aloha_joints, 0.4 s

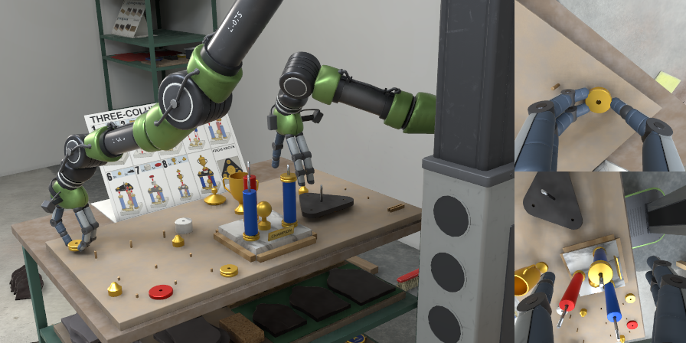R joints -44 -1 111 -31 -86 -131, 408 17 182, -3 -2 -100, -98 18 2, 126, tips 0 -75 146, 12 73 147, -12 74 147. L joints 20 33 39 -11 -33 -163, 662 444 43, 0 0 -100, 87 49 0, 27, tips 0 22 145, 12 -24 146, -12 -21 146. Torso joints 781. Base. Camera -659 840 638, 78 -54 -32, -58 -82 -4
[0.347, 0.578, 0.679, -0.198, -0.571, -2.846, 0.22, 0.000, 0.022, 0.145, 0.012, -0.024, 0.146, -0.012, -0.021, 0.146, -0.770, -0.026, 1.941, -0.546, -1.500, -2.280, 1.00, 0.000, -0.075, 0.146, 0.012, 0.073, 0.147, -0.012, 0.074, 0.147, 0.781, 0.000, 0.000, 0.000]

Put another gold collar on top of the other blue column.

[0.251, 0.295, 1.298, -0.212, -0.920, -2.810, 0.10, 0.000, 0.012, 0.141, 0.012, -0.013, 0.144, -0.012, -0.013, 0.144, -0.593, -0.126, 1.977, -0.441, -1.329, -2.453, 1.00, 0.000, -0.075, 0.146, 0.012, 0.073, 0.147, -0.012, 0.074, 0.147, 0.781, 0.000, 0.000, 0.000]
